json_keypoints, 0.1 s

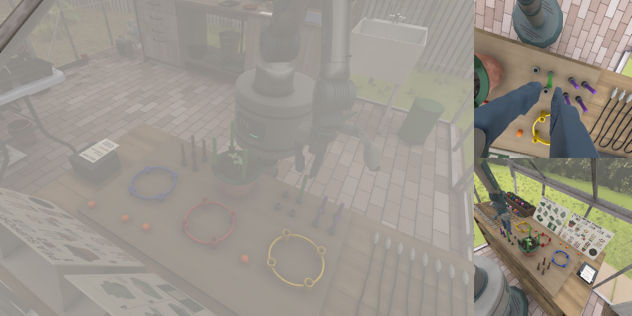R 302 354 983, 0 0 -100, -22 98 0, 21. Base. Camera 885 570 1533, -57 -49 -66, -68 73 4
{"arm": {"points": [302.5, 353.6, 1102.9, 307.0, 333.6, 982.8, 297.8, 374.1, 982.9]}, "base": [0.0, 0.0, 0.000]}

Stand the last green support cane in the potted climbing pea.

{"arm": {"points": [302.3, 352.2, 1099.2, 306.6, 332.6, 979.1, 297.4, 373.1, 979.3]}, "base": [0.1, 0.3, 0.000]}
